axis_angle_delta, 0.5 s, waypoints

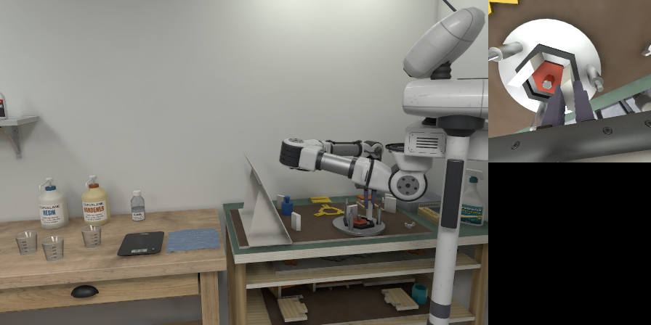R 404 -272 928, 0 0 -100, -93 -38 0, 14. Base. Camera 89 1214 1416, 50 -84 -21, -86 -51 -3

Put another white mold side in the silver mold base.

position: 0.0 0.1 -0.8; rotation: -0.85 -0.14 -0.51 0.1; gripper: 1.2
base: 0.0 0.0 0.0
